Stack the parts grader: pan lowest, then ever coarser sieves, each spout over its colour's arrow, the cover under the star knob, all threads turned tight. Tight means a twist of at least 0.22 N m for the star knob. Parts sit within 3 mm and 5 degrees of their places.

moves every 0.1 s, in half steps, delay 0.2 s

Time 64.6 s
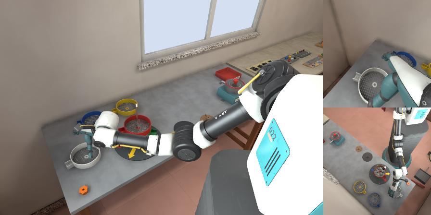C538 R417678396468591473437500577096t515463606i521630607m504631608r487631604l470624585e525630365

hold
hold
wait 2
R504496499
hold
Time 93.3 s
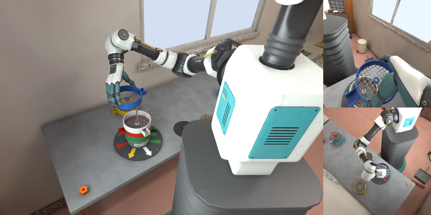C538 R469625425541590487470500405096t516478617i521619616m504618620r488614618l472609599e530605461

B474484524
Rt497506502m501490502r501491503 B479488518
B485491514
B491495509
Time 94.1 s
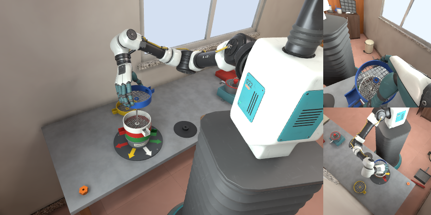C538 R477624426542590491480500402096t516477617i521618616m504617620r488614618l472609599e533605467

hold
hold
hold
hold
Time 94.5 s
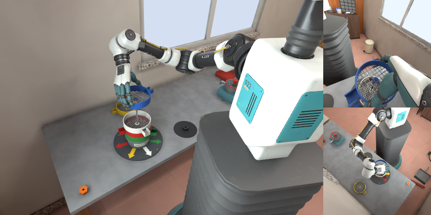C538 R476625426542590491480500402096t516477617i521618616m504617620r488614618l472609599e533605467

hold
R503508495500498500500
R502518493501496502500
R503516495
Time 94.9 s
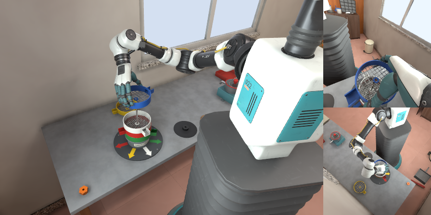C538 R476625426542590491480500402096t516477617i521618616m504617620r488614618l472609599e533605467

hold
hold
hold
R501506498
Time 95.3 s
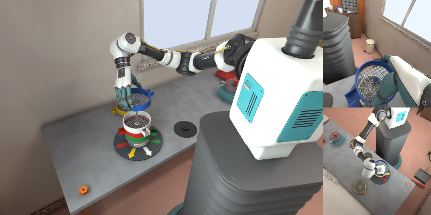C538 R477628425541591492481500402096t516477617i521618616m504617620r488614618l472609599e533607466

R503514497
R504518499
R502516499
hold
hold
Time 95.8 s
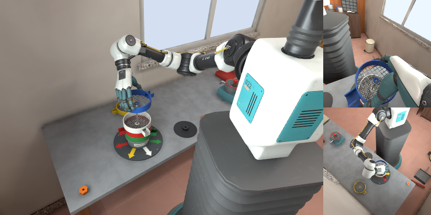C538 R477631426541591492481500402096t516477617i521618616m504617620r488614618l472609599e534608466

R501498498
hold
R501496498
R501516498
R499554498
R501584498501500498500
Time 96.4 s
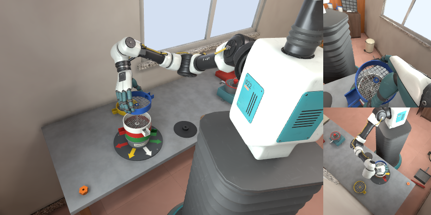C538 R477632426541591492481500402096t516477617i521618616m504617620r488614618l472609599e535609465

R501590496
R501574496
R501546498
R502522499
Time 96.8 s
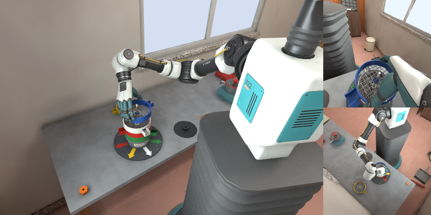C538 R477649425542590492481500402096t516477617i521618616m504617620r488614618l472609599e536618458

hold
hold
hold
hold
